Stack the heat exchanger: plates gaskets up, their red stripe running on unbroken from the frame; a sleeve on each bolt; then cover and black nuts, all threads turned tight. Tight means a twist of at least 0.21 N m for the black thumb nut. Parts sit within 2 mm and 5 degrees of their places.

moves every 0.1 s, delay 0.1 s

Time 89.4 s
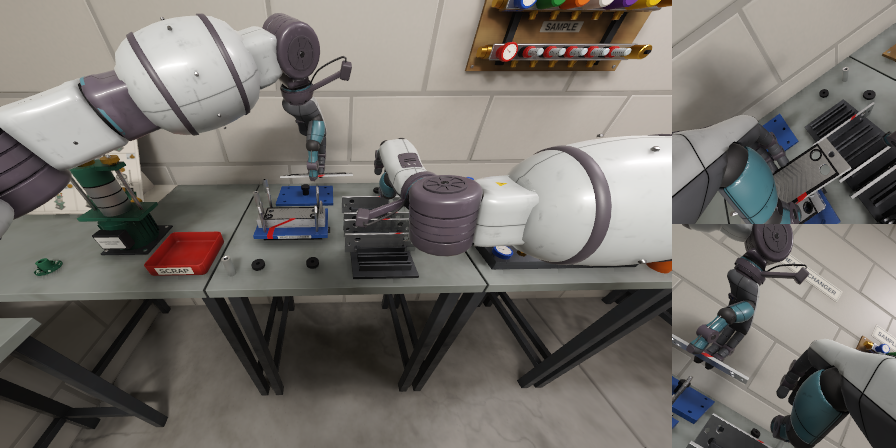C538 R524562367499573568498432573026t521535653i530581654m506581654e638524285 L479564379500595469497469405053t521480653i530407654m505407655e382529307 E499537

R512510500480500500500e506488489 L477501489513498500500e468505480
R512511500480500500500 L477504489513499500500t501483498i500510499m501506499e467505478
R512509501480500500500 L476507489512499500500t501484498i500509499
R512511500480500499500 L479513489511498501500
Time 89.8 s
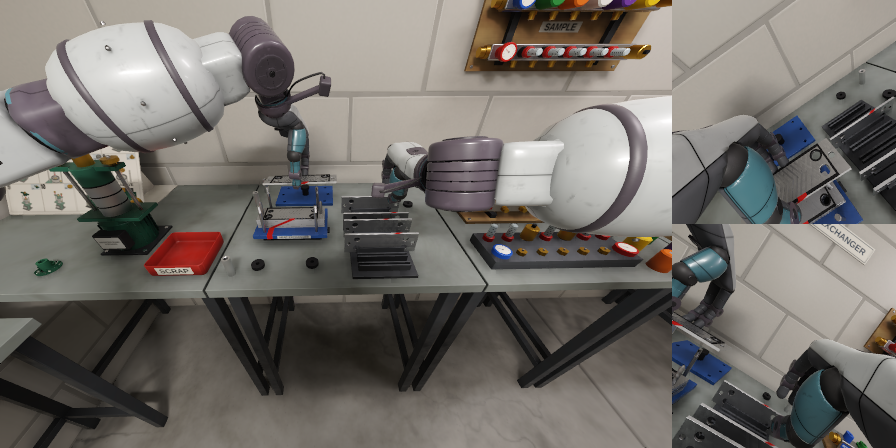C538 R530568366499590544498456590026t521535653i530581654m506581654e641520280 L469565375500599489500489401053t521480654i530407655m506407655e368532298 E499537

R511516500482500499500 L485520492508499501500t501485498
R510521501484500500500 L492524496504500500500t501486498i499509499m500506499
R507523501489500500500e498502502 L497521499501500500500i499508499
R503521501495500500500e499502502 L499514500m500505499
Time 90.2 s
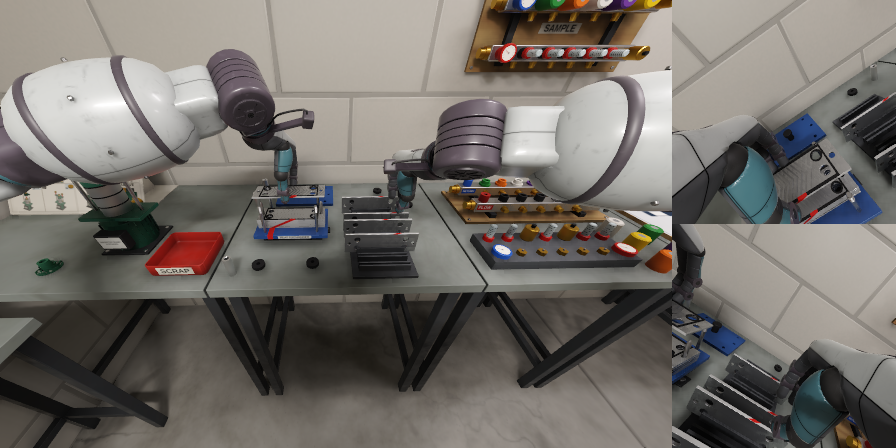C538 R534574365500598522498478598026t521535653i530581654m506581654e641520280 L464573373499600499501499400053t521480654i530407655m506406655e363536294 E499537

R501512499 L500507500t501487498
Li500508499
R500500499
Lt501485498i500509499
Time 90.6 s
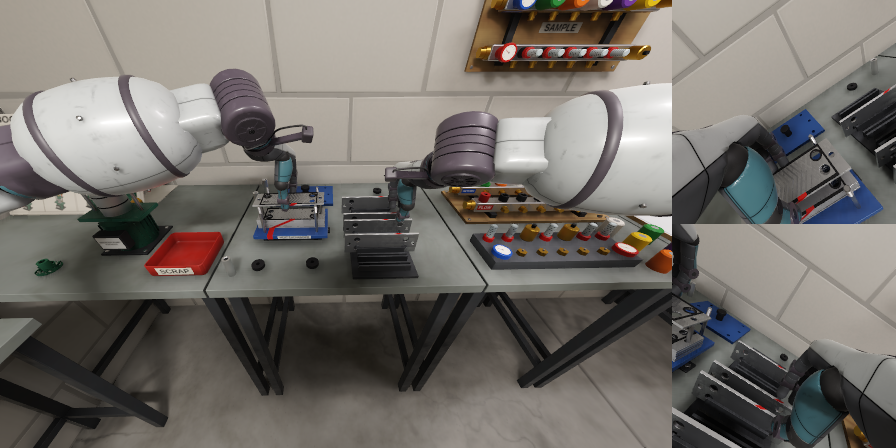C538 R535580365500598518498482598026t521535653i530581654m506581654e641520281 L463577373499600499501499400053t521480653i530406655m506406655e362538293 E499537

R500501501t500501500i499499500m500499500 L500500500
R500505500t500505500i499496500m500495500 L501503500
R499509500499501500500i500496500 L501507500500499501500
R499511500t500504500i500496500m500495500 L500509501
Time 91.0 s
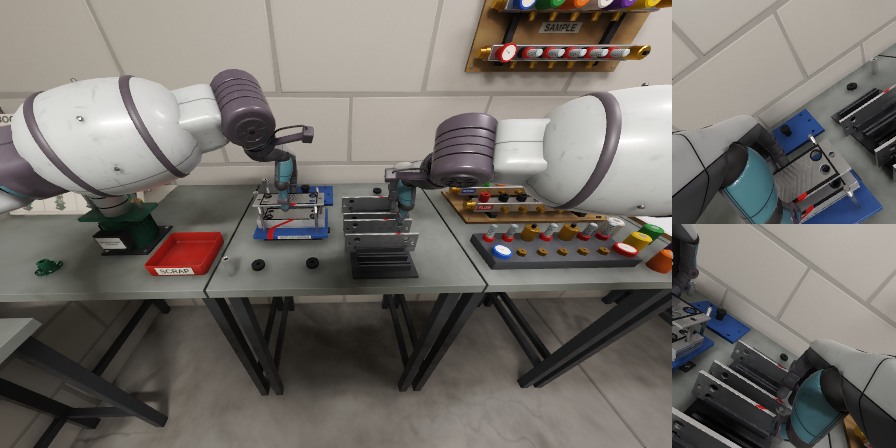C538 R535582365500598517498483598021t521537653i530578654m506578654e641521281 L463578373499600499501499400053t521480653i530406655m506406655e363539293 E499537

R500512500t500504500i500496500m500495500 L500509501
R500511500i500496500m500495500 L500508500
R500508500t500504500i500495500m500495500 L500507499
R500507500t500504500i500495500m500495500 L500507500e500499500
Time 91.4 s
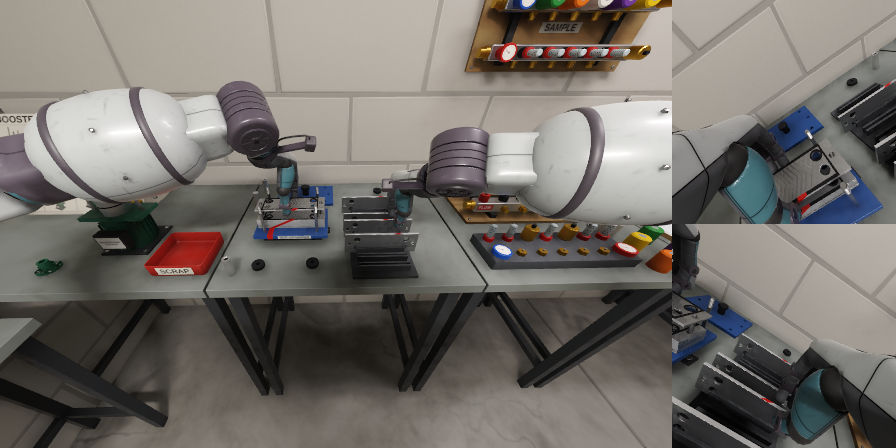C538 R535586365500599517499483599012t522541653i530574655m506573654e641523282 L463581373498600499502499400053t521480653i530407655m506406655e363540293 E499537

R500506500t500504500i500495500m500495500 L500509500
R500505500t500504500i500495500m500495500 L500508500
Rt500499500i500495500m500501500 L500509500
Rt500504498i500498498m500499499 L500508501
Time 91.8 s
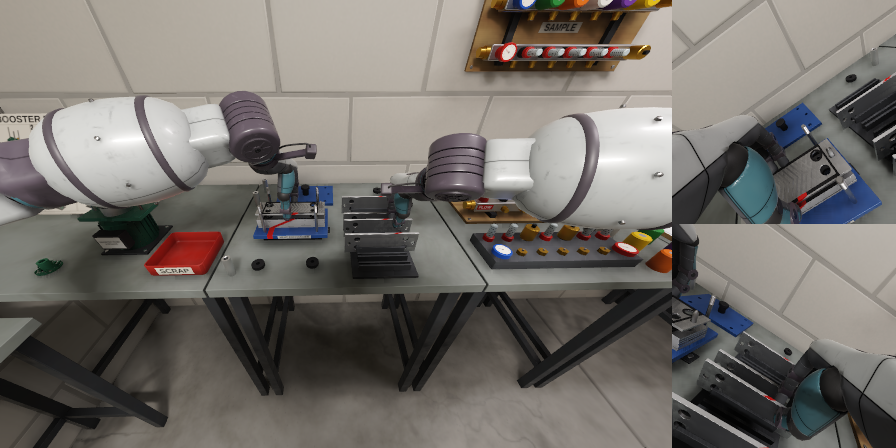C538 R534587365500598518498482598002t522545653i530568655m506567655e640524282 L463584373498600499502499400053t521480653i530406655m506406655e362541293 E499537

R501504500t501510496i500496497m500498498 L500507501
R501501500t501515496i500494497m500496499
R501499500t501513496 L500501500
R500496500e500495499
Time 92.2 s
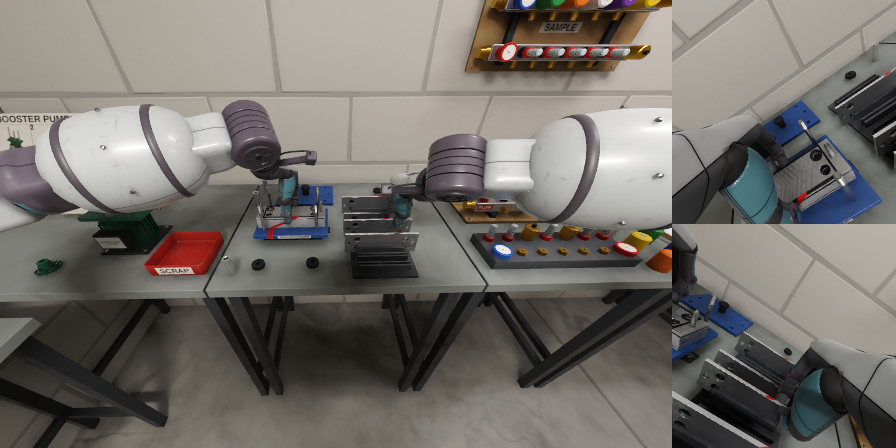C538 R535587365500598518498482598000t522547652i530567654m506567654e641524282 L463587373498600499502499400053t521480653i530406655m506406655e362542293 E499537

R500494500i499492497m500495497e499492499
R500495500e500495499
Re499498500
hold
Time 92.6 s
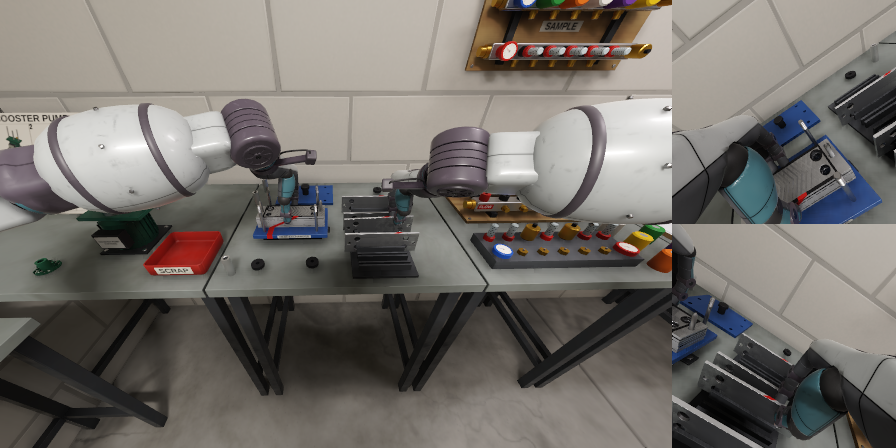C538 R535585365500599517498483599000t522547652i529567654m505567654e640522282 L463587373498600499502499400053t521480653i530406655m506406655e362542293 E499537

R500500500
hold
hold
hold
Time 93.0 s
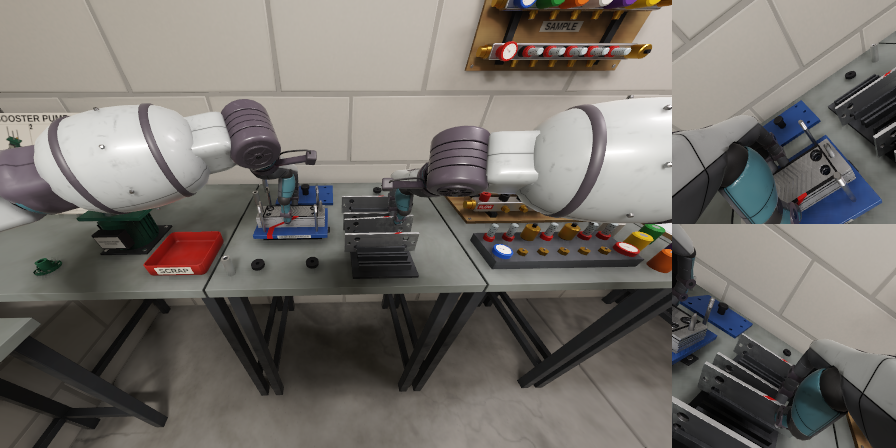C538 R535585365500599517498483599000t521547652i529567654m505567654e640522281 L463587373498600499502499400053t521480653i530407655m506406655e362542293 E499537

R500491500 Lt500492499i500505499m500503499
R500480500 L500499500t500499500i500501500m500501500
R499467500 Lt500501500i500499500m500499500
R498458500502500500500e499483496 L500498500
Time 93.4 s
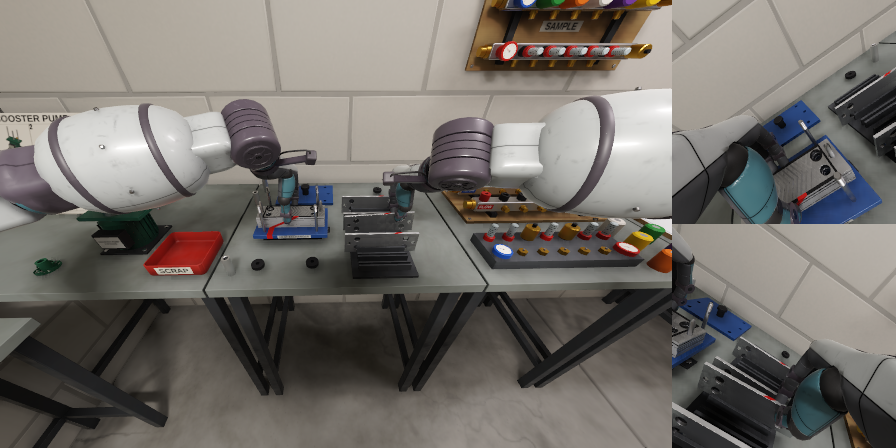C538 R535579365500599517498483599000t522547652i529567654m505567653e641519280 L463586373498600499502499400055t521481653i530406655m506406655e362542293 E499537

R492460499507500500500e498485498 L500492500t500501500i500499500m500499500
R486470498513500500500e496492502 L500483500i500499500m500499500
R482484498517500500500e495498506 L501471500t500504500i500495500m500495500
R481493498519500500500 L502462501498500500500t500506500i500492500m500492500
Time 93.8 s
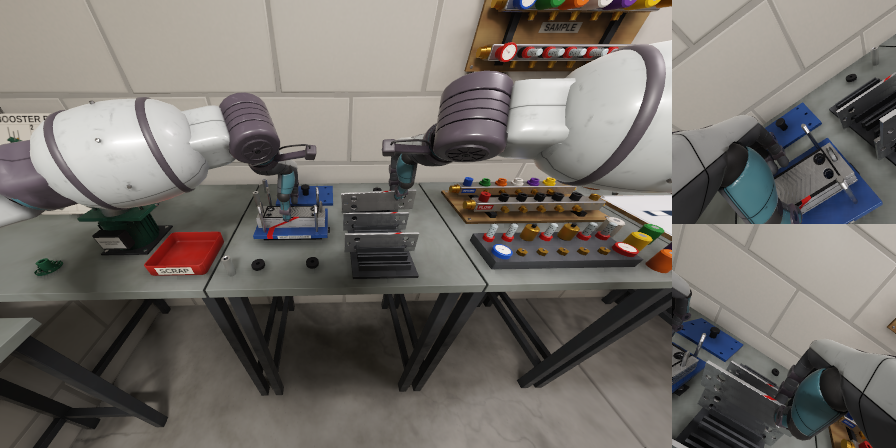C538 R531565365500596527498473596000t522547652i529567654m505567653e640515281 L463583373498600499502499400057t521482653i530405655m506405655e362540293 E499537

R480498498519500501500 L508457503494500500500t500508500i500490500m500490500
R480499498518500501500 L514459506490500500500t500510500i500490500m500490500e524476518
R480499498518500501500 L520465510486500500500m500493499e533474523
R480499498519500500500 L523474512484500500500t500504499
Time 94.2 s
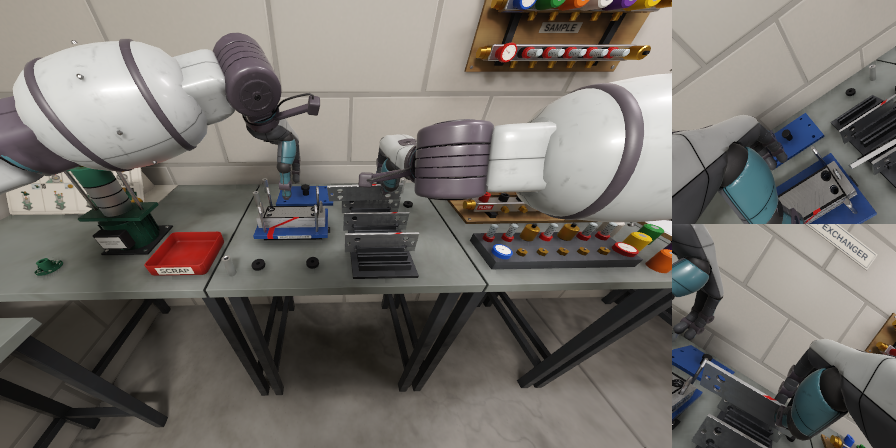C538 R522562365499584555499445584000t521547652i529567654m505567653e634519288 L468563374499599489502489401080t521492654i530392655m506392655e372529300 E499537

R480499499519500500500e482511521 L525478512483500499500t500501500
R480500499519500500500 L525480511483500499500
R480499499519500500500 L525480511483500500500
R480499499519500501500e479515522 L525484509484500500500
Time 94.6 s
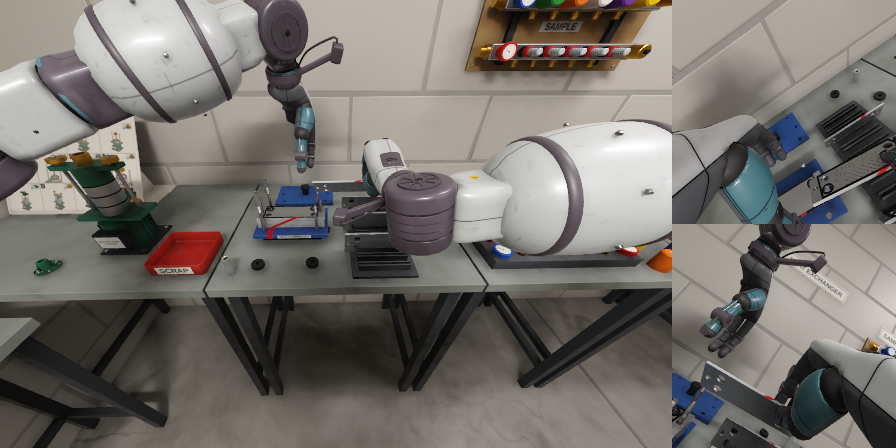C538 R514560365499568574499426568000t521547652i529567654m505567653e628522295 L477555378500594466502466406084t521495653i530391655m506390654e385524308 E499537

R481500499518500501500e477513521 L524499500487500500500
R482500499517500500500e476511520 L521514491491500500500
R485500499513500500500e482510515 L514519488
R490501500509500500500e487507510 L507518490499499500500
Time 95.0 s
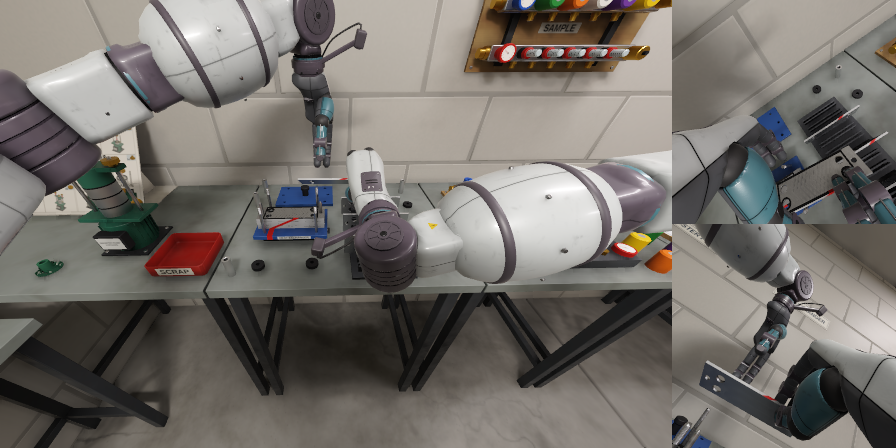C538 R505559365499544590499410544000t521547652i529567654m505567653e616529305 L488554377500585447502447415084t521495653i530391655m506390654e400524315 E499537

R496498500505500500500 L504506494
R499501499
hold
hold
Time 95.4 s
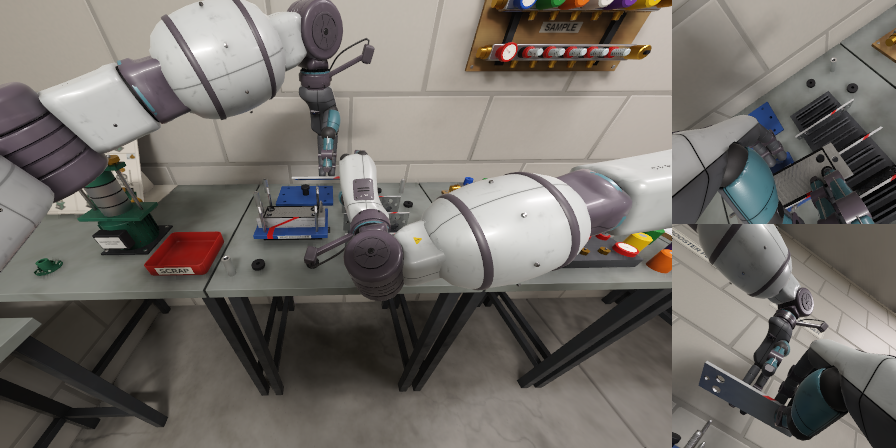C538 R503559365499538593499407538000t521547652i529567654m505567653e615530306 L490558374500585447502447415084t521495653i530391655m506390654e400525315 E499537

hold
hold
R500499500 L500505498501503499500t500498500i500501500m500503500
L501511497503505498500t500494500i500505500m500507500
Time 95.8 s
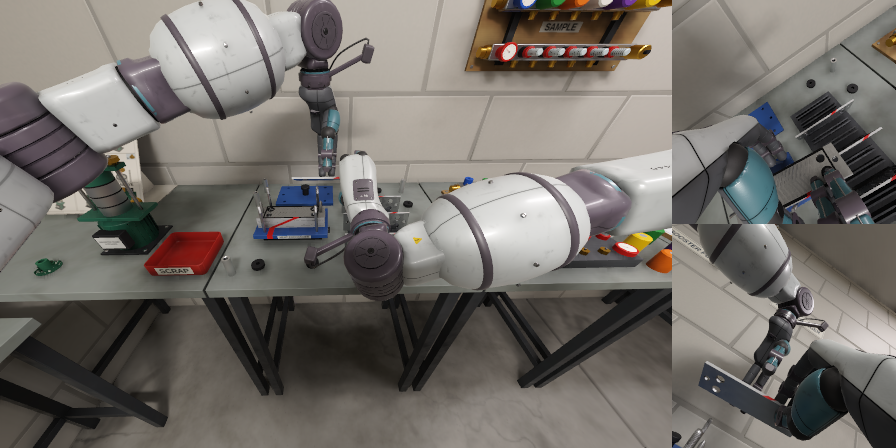C538 R503559365499538592499408538000t521547652i529567654m505567653e615530306 L490558374500585447502447415084t521495653i530391655m506390654e400525315 E499537

L501512497503504498500t500491500i500508500m500510500
L501508498502503498500t500489500i500510500m500511500
Lt500490500i500510500m500511500
Lt500490500i500510500m500505500
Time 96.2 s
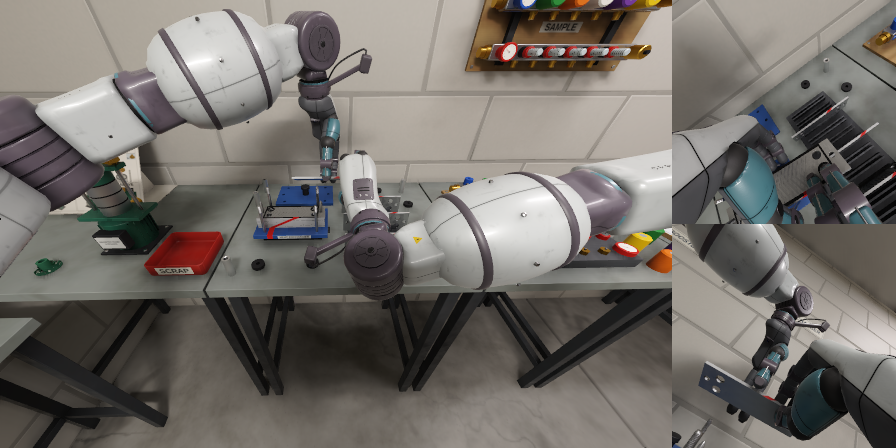C538 R503559365499538592499408538000t521547652i529567654m505567653e615530306 L490562373500587451495451413063t521484654i530400655m506402654e397529314 E499537

Lt500498500i500505500m500504500
Lt500499499i500503499m500502499
Lt501487498i500510498m500505499
Lt502476496i500516497m500508498
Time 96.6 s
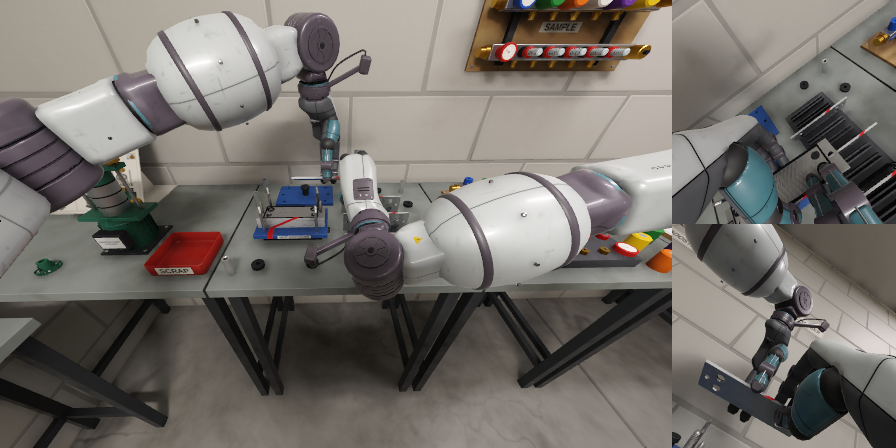C538 R503559365498538592499408538000t521547652i529567654m505567654e615530306 L490562374500587451495451413056t521481653i530405655m506406654e396529314 E499537

Lt502473495i500517497m500509498
Lt502472494i499519496m500511497
Lt502474495m500511498
Lt502476496i499518497
Rt500509497i500495498m501497499 Lt502478496i500516497m501509498
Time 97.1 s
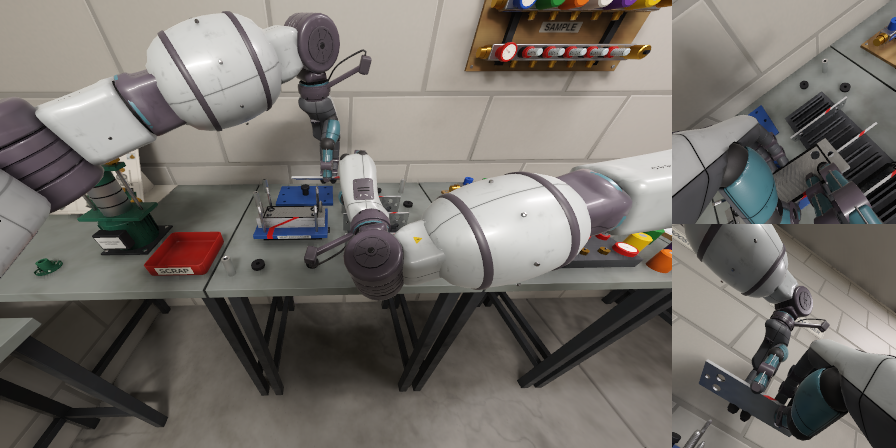C538 R503559365499538592499408538000t521547652i529567654m505567654e615530306 L490562373500587451495451413052t521479653i530407654m505407654e396529314 E499537

Rt500503499i500498499m500499499 Lt501479496i500515497m501508498
R500500499t500499500i500501500m499500500 Lt501481497i500513498
Rm500501500 Lt501483497i500512498m500507498
R500499499t500499500i500501500m500501500 Lt501483498
R501496492i500501500m500501500 Lt501484498m500506499
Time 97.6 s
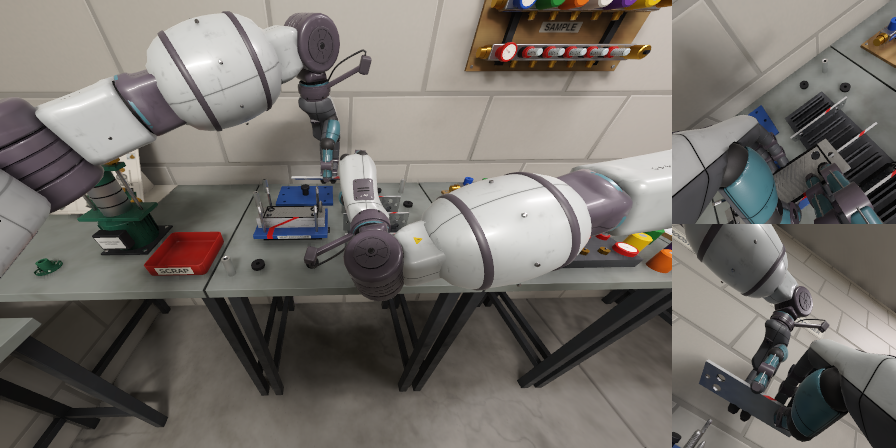C538 R503559365499538592499408538003t521545653i529568654m505568654e615530306 L490562373500587451495451413053t521480653i530407655m506407654e396529314 E499537

R505492485t500497500i500503500m500503500 Li500511499
R519491484t500493500i500508500m500508500e521495485
R532492488498500500500t500490500i500511500m500511500e532493474 L500500499501500500500
R536498500492500500500t500493500e537490468 L498500499502500500500
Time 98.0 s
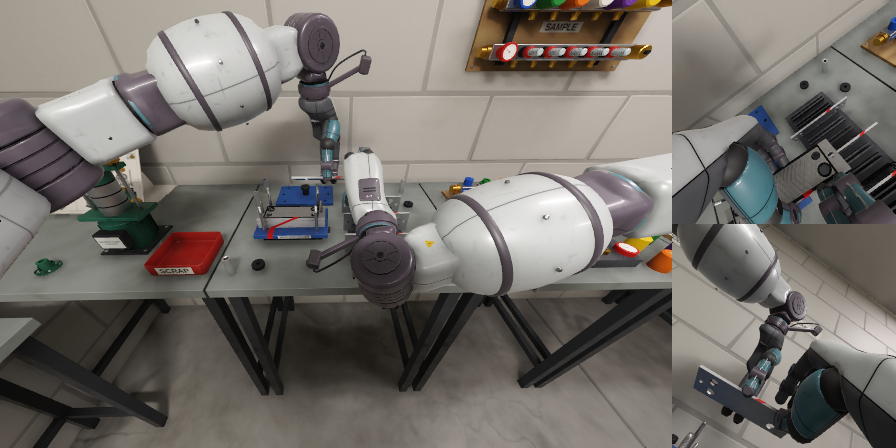C538 R507556360498538592499408538010t521542653i529572654m505572654e619529303 L490562373500587450495450413053t521480653i530407655m506407655e397529314 E499537

R531504514486500500500e533489469 L494500499504500500500t501485498i500509498
R521507523483500499500m501502501e524489476 L487500500506499500500t500486498m500505499
R513509525481500499500e515488483 L483501499508499500500e489500496
R510509525480500500500e510487487 L480502498511499500500e473499486
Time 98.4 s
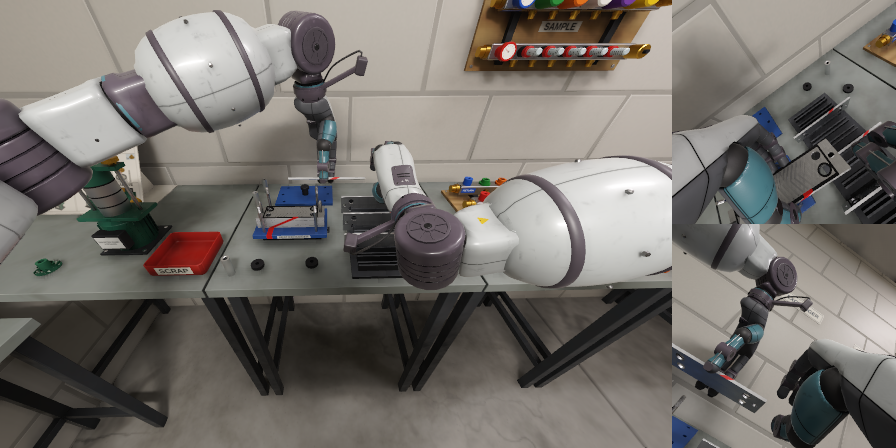C538 R520558364499554584499416554025t521535653i529580654m505581654e632525291 L487562373500590456496456410053t521481653i530407655m506407655e392529312 E499537

R511509526480500500500e507486490 L478501497513499500500t501484498m500506499e467498482
R512508525480500500500e504487492 L476501497513499500500i499510499e470501483
R511508526481500500500e501487495 L476501497513499500500e471503482
R511510527481499500500e498487498 L476502498513499500500e471503481
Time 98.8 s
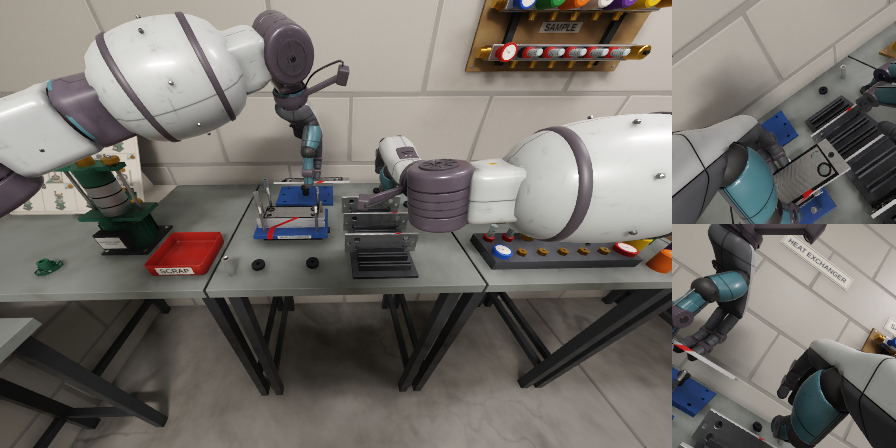C538 R525563375499576565499435576026t521535653i529581654m506581655e635519287 L478563373500596473497473404053t521480653i530407655m506407655e380530306 E499537

R510509527480499500500 L476502498513498500500
R511509526480500500500 L477508498512498500500t501486498i500509498
R511510526481500500500 L479515498511499500500t501487498m501505498
R510515526482500500500 L485521499508500500500i500508499
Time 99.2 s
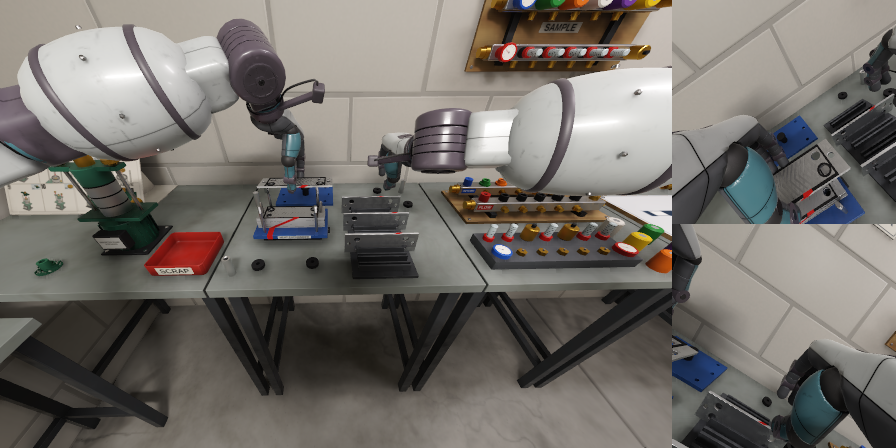C538 R530568385499592540498460592026t521535653i529581654m506581655e634514287 L468566373500600492499492400053t521481653i530407655m505407655e367532297 E499537

R509520523484500500500e487494511 L492523499504500500500i500508499
R507523515490500500500 L497521500t501482498i500510499m500506499
R503520506496500500500 L499514500501500500500t502481498i500511498
R502513501 L500506499
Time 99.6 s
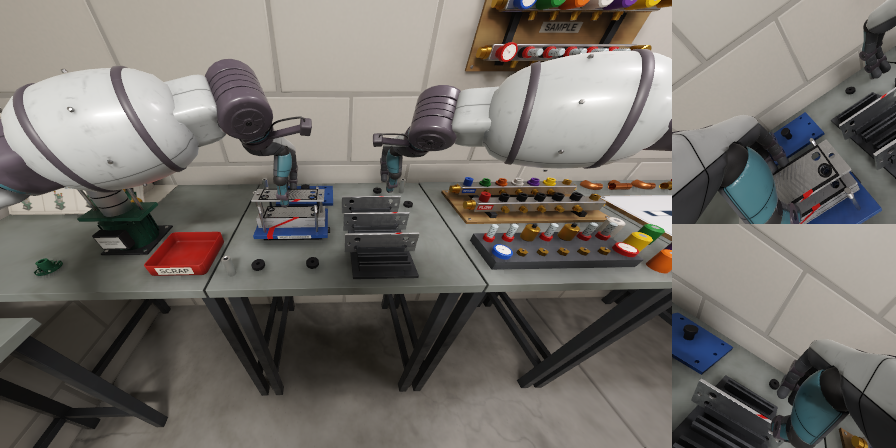C538 R534578394499599517498483598026t521535653i529581654m506581655e629514292 L464575373500600500499500400053t521480653i530407655m506407654e362539292 E499537

Lt501483498
L500499500
Lt501485498i499510498
R500501500m500498500 Lt501486498i499509498
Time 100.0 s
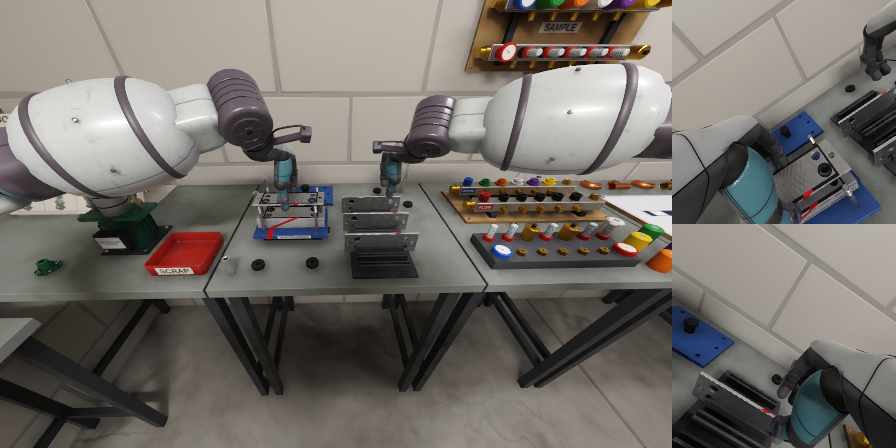C538 R534580394499599517498483598026t521535653i529581654m506581655e629514292 L463576373500600500499500400053t521480653i530407655m506407655e361539292 E499537

R500505499t500504501i500497501m500494500 L501504501499499501500
R500510498 L501507501499498501500m500505499
R501512499t500504500i500495500m500494499 L500509501t501483498m500506499e501500501
R500512500500500499500t500505500i500493500m500494500 L499509500
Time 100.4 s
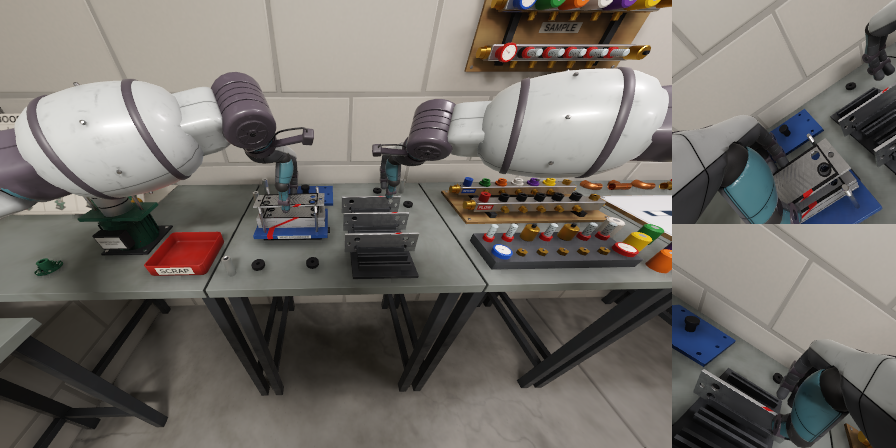C538 R534582394499599517498483598019t521538654i529578655m506576655e629516292 L464578373499600500501500400053t521481653i529407654m506408655e362539293 E499537

R500511500t500505500i500494500m500495500 L500508500i500510498m500506498
R499510500t500505500i500494500m500495500e498500502 L500507500i500510499
R500508500t500505500i500493500m500494500e499500501 L500507500
R500505500t500505500i500493500m500495500 L500506500
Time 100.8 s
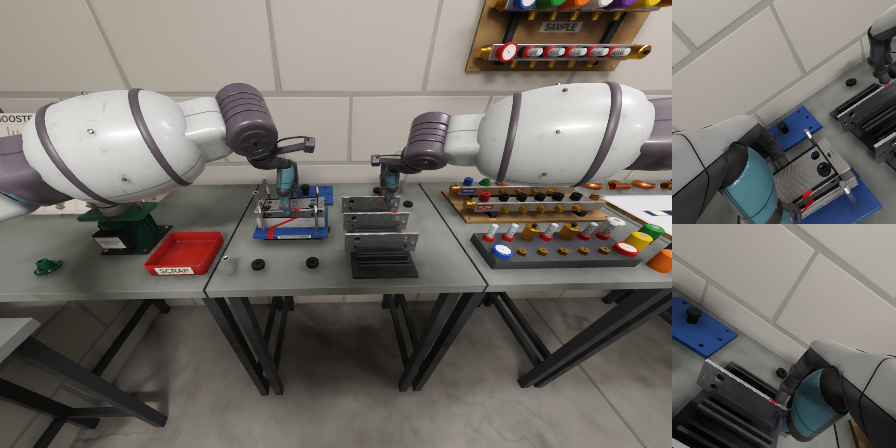C538 R534587394500599517498483598006t521544653i529570655m506569655e628517293 L463582373499600500501500400053t521481653i530407655m506408654e362541293 E499537

R501505500t500503500m500499500 L500507500
Rt500505498i500496498m500498498 L500506500
Rt501511496i500494497m500497498 L500507500
R500500500t501515495i500491496m500495498 L500505500t501485498i500509498
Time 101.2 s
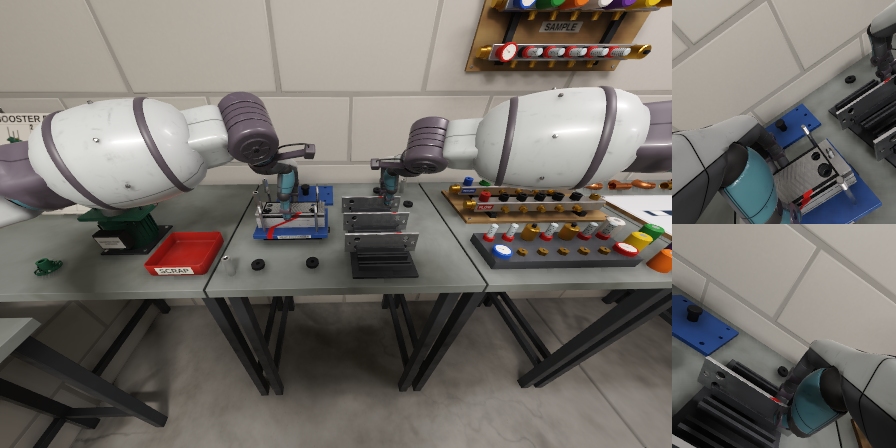C538 R534588394500598517498483598001t521545654i529567655m506567655e629518293 L463584373499600500501500400053t521481653i530407655m506407654e362542293 E499537

R500498500t501514495 L500503500
R500495500 Lm500505499
R500493500 Lt501483498i500509499m500506499
R500492500i499490496m500495497 Lt501482498i500510499
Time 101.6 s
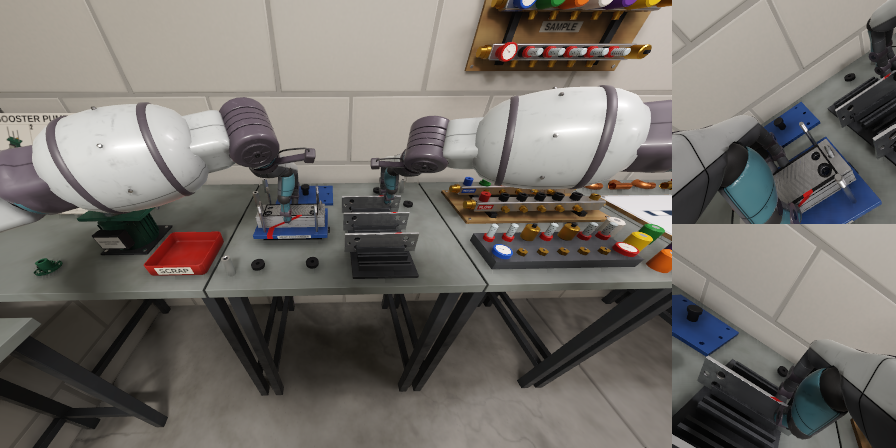C538 R534587394500599517498483598000t521547653i530566655m506567655e629517293 L463586373499600500501500400053t521481653i530408654m506408654e362542293 E499537

hold
Lt501483497
Lt501485497
Lt501486498i500509498
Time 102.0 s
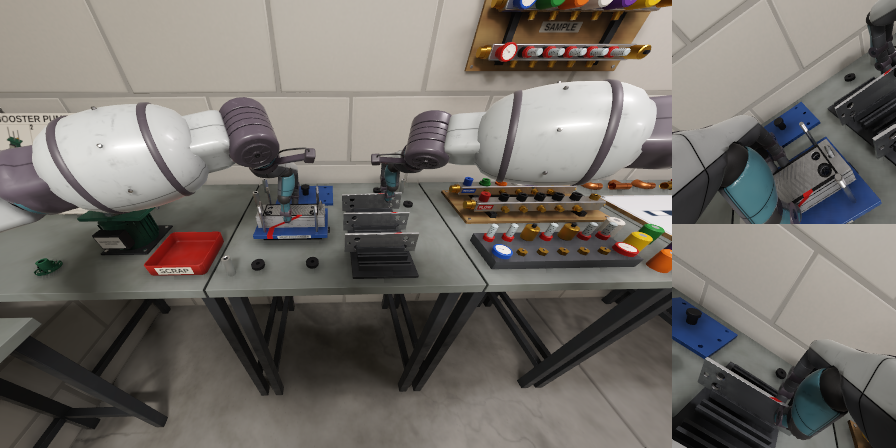C538 R534585394500599517498483598000t521546653i529566655m505567654e629517293 L463586373499600500501500400053t521480653i530407655m505407655e362542293 E499537

R500498500 Lt501490499i500507499m500504499
R500490500 Lt500496500i500502500m500501500
R499479500e500490497 L500499500t500499500i500499500m500499500
R499465500e500484495 Lt500500501
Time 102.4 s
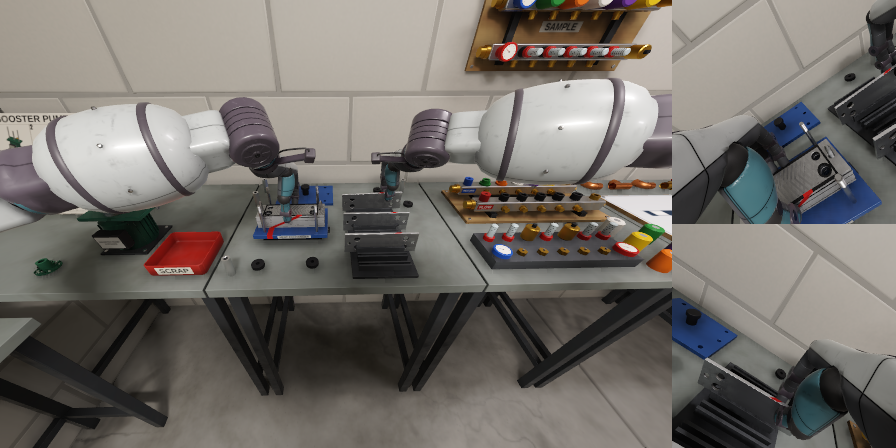C538 R534584394500599517498483598000t521546653i529566655m505567654e629516292 L463586373499600500501500400054t521481653i530407655m505407655e362542293 E499537

R499456499e498480495 L500498500t500501500i500499500m500499500
R494455494505500500500e500481493 L500491499i500499500m500499500
R488463489511500501500 L500483499t500502499i500497500m500497500
R484480486516500501500 L500471500t500505500i500492500m500493500
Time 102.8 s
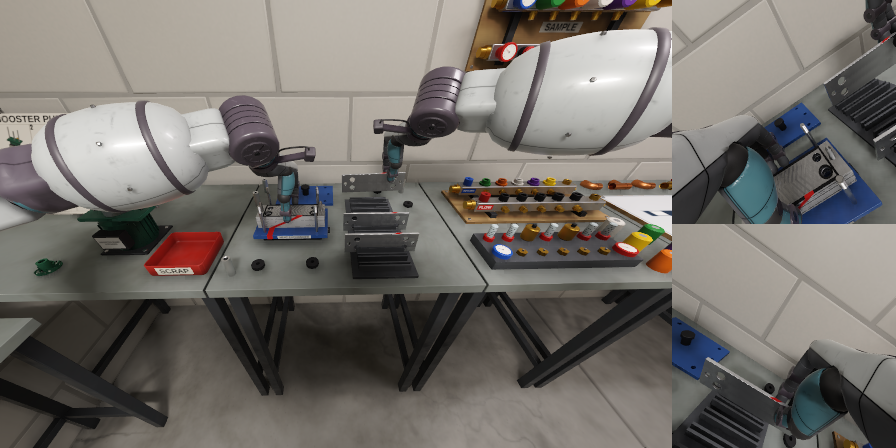C538 R532565392500597522498478597000t521546653i529566655m505567654e629508289 L463583373499600499501500400057t521483653i530405655m505405655e362541293 E499537

R482493485518500500500 L503462502498500500500t501508500i500490500m500490500e506481505
R481501484519500500500 L509460507493500500500t501509500i500489500m500489500e515475512
R480501484519500501500 L515460513489500500500t501508500i500492500m500491500
R480501484519500501500e495512509 L520467517486500500500t500504500
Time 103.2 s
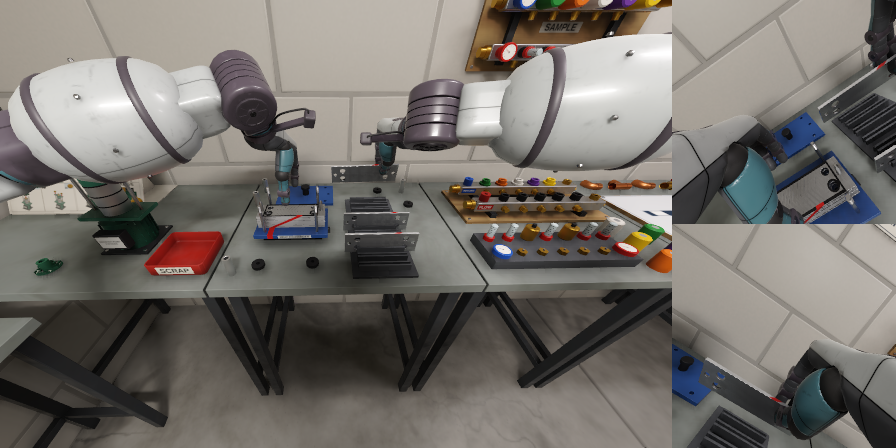C538 R525561387500589545498455589000t521546653i529566655m505567654e630511289 L465570374500600495501495400075t521490653i530395655m505395655e365534296 E499537

R480501484519500500500e491511512 L523476519484500500500
R479502484519500500500e488514515 L524480519483500500500
R479502485519500500500e486515517 L524480519483500500500
R480502485519500501500e485518518 L524481519484500501500
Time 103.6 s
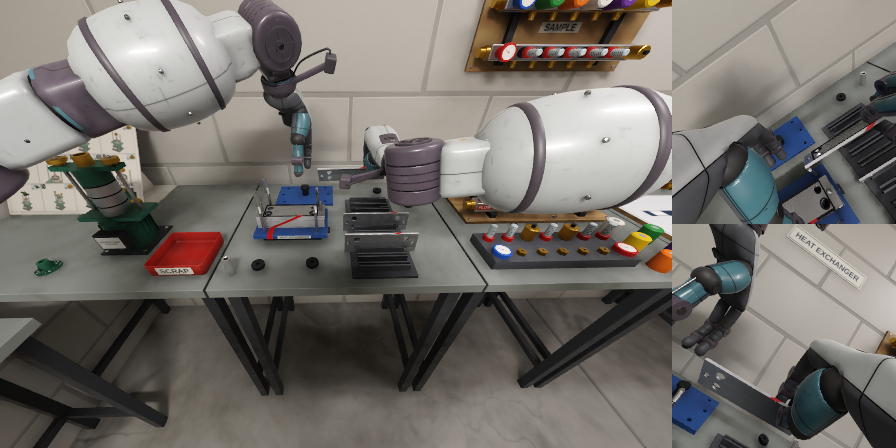C538 R516560381499573568498432573000t521546653i529566655m505567654e627516294 L474557381500596472501472404084t521494653i530390655m505390655e383526307 E499537

R480501485519500501500 L524484516485500501500
R481502486519500500500e478516520 L524500505487499500500
R482502487518500500500e478513519 L522514495491499500500
R485502490514500500500e482511515 L513519490496500500500
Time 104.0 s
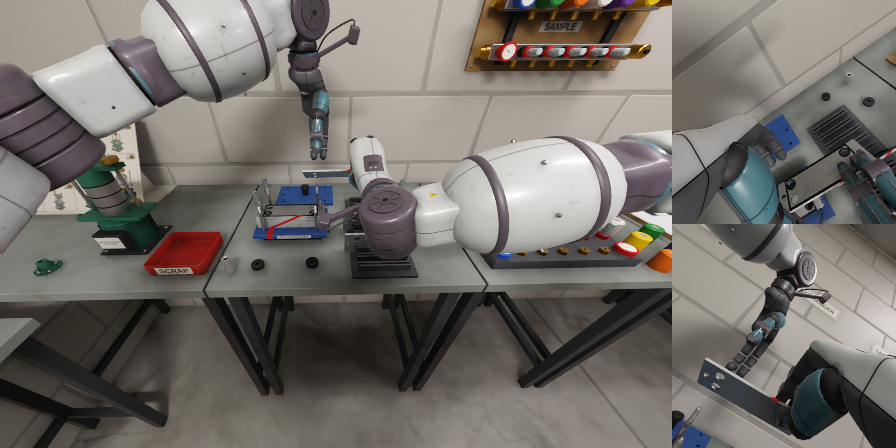C538 R507559375498548587499413548000t521546653i529566655m505567654e617524304 L486553385500586449502449414084t521494653i530390655m505390655e404523316 E499537

R489502493509500500500 L507516490
R494500497505500500500 L502507494
L501503498
hold
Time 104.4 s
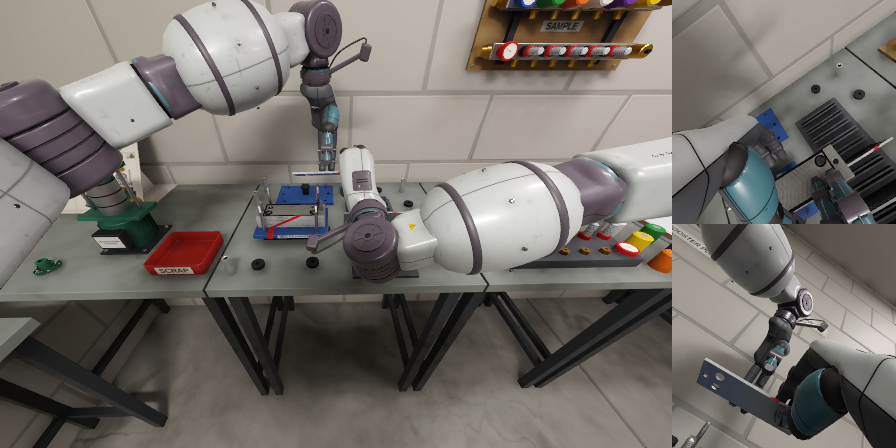C538 R503558372498538592499408538000t521546653i529566654m505567654e614526306 L489558382500585447502447415084t521494653i530390655m505390655e404525316 E499537

hold
hold
hold
L500505496502500499500t500495500i500502500m500504500
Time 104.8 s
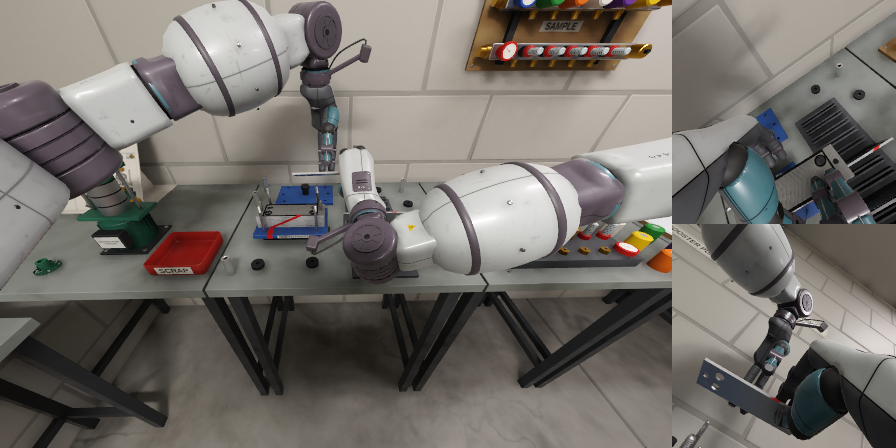C538 R503558373498538593499407538000t521546653i529566654m505567654e614526306 L489558382500585447502447415084t521494653i530390655m505390655e404525316 E499537

L501509492504501498500t500492500i500505500m500507500
L500510492504501498500t500489500i500509500m500510500
L499507495503500499500t500489500i500510500m500510500
Lt500489500i500511500m500511500
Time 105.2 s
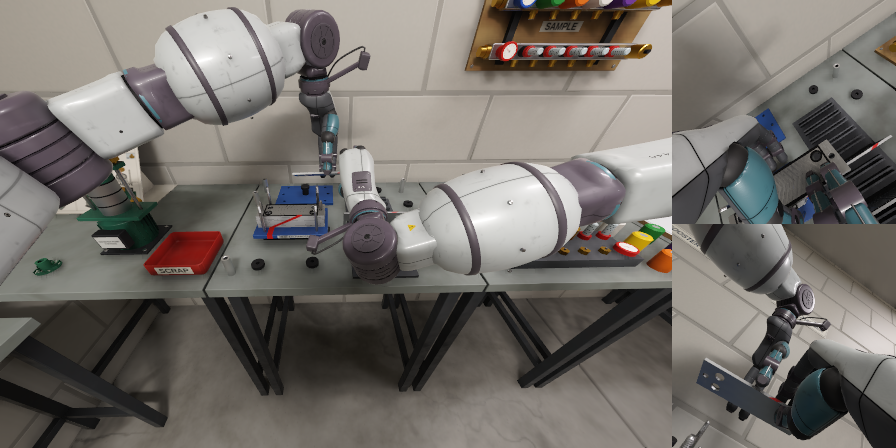C538 R503558373498538593499407538000t521546653i529566654m505567654e614526307 L490561379502588452500452412063t521483653i530399655m505400655e399528315 E499537

L500501499i500505500m500506500
Lt500503500i500505500m500501500
L500500500t500497499i500504499m501502499
Lt501486498i499510498m501506498
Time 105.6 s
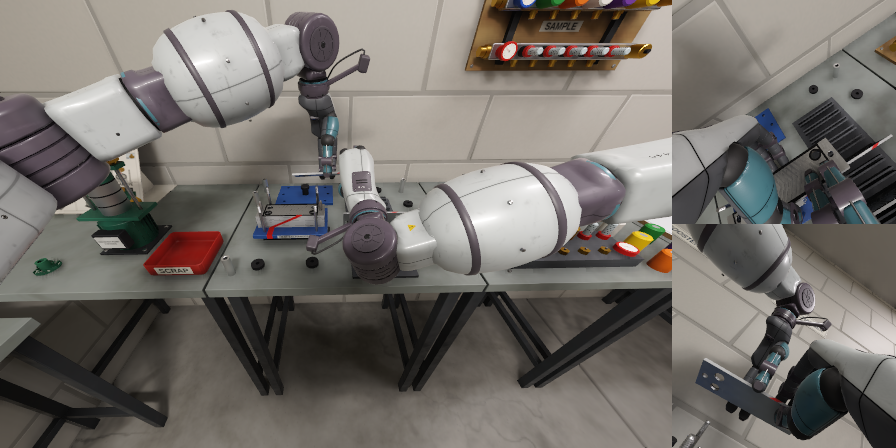C538 R503558372498538593499407538000t521546653i529566654m505567654e614526306 L489562379502588452500452412056t522481653i530405655m505404655e399528315 E499537

Lt502474495i499516497m500509498
Lt502472495i500517497m500509498
Lt502472495i500519497m500511498
Lt502473495i500518497
Lt501475495i500517497m500510498
Rt501511497i500494498m501496499 Lt501479496i500514497m500508498
R500500499t500504499i500498499m500499499 Lt501481497i500513498
Rt500499500i500501500m500500499 Lt501483497i500512498m500507498
